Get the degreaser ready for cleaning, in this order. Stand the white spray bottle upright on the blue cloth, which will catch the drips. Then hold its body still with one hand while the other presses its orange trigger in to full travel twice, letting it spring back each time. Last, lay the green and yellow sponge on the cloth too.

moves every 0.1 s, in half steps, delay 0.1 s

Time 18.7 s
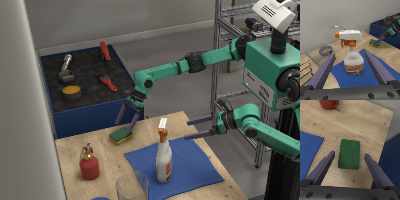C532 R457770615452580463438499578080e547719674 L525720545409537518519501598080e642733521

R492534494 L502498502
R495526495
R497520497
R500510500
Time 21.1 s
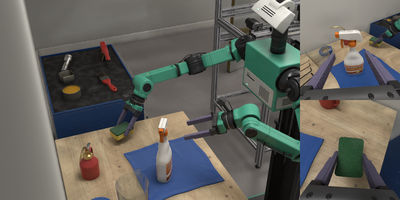C532 R457768612452580464438498578058e546718674 L525720545409537518519501598080e642733521

R510484498
hold
hold
R504498499
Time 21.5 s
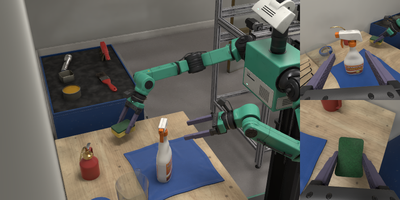C532 R458767612453580464438499578058e546717674 L525720545409537518519501598080e642733521

hold
hold
R517498494
R536496486
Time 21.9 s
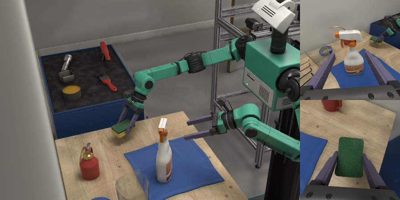C532 R459766611453580464438499578058e547718675 L525720545409537518519501598080e642733521

R562496474
R584496462e516520527
R596496455498500500500e516520523
R600496453
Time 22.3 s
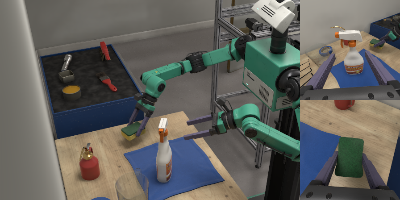C532 R475766603452580463438498578058e550721681 L525720545409537518519501598080e642732522

R600500453
R600502453
R599504451
R602506452
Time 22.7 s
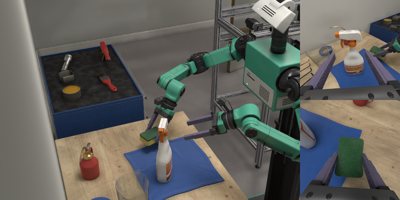C532 R496766592452579463438499578058e551724682 L525720545409537518519501598080e642733521

R600506453
R595510456
R572530467
R545544480
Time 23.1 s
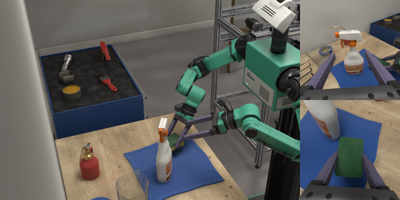C532 R515770583452580463438499578058e552728677 L525720545409537518519500598080e642733521

R521542491
R508530500500500500522
R503516503
hold
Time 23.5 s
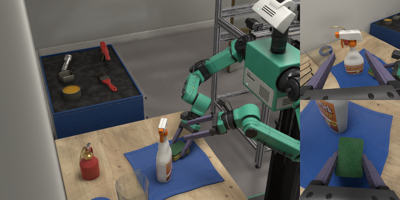C532 R518777582452580464438498578078e554731676 L525720545409537518519500598080e642733521

hold
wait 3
R500498502
R498498500
hold
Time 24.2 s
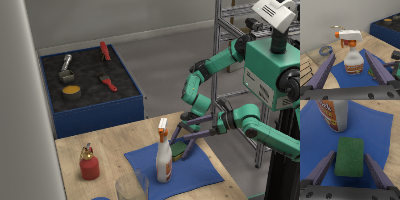C532 R517777582452580464438498578080e554731676 L525720545409537518519500598080e642733521

R500498502
hold
hold
R505484505
R510466508
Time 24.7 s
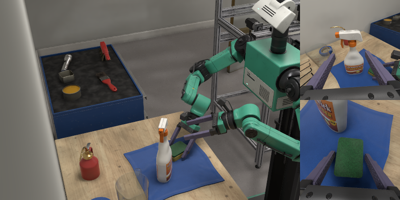C532 R517776582452580463438499578080e554730676 L525720545409537518519500598080e642733521

R516440515
R523420519
R530410524
R532414523500500500500
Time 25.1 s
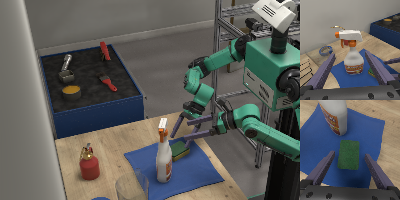C532 R522761585452579463438499578080e551726679 L525720545409537518519500598080e642733522

R525434521
R516456515
R508478506
hold
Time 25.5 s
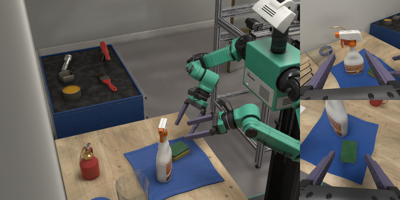C532 R526751588452579463438499578080e550723680 L525720545409537518519501598080e642733522

hold
hold
hold
hold
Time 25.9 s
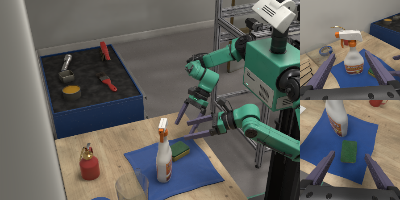C532 R526751588452580463438499578080e550723680 L525720545409537518519500598080e642733521

hold
hold
hold
hold
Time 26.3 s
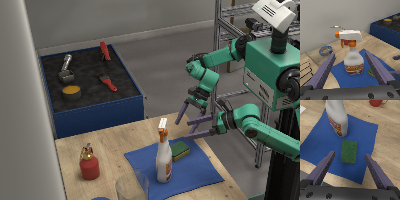C532 R526751588452580463438499578080e550723679 L525720545409537518519500598080e642733521

done
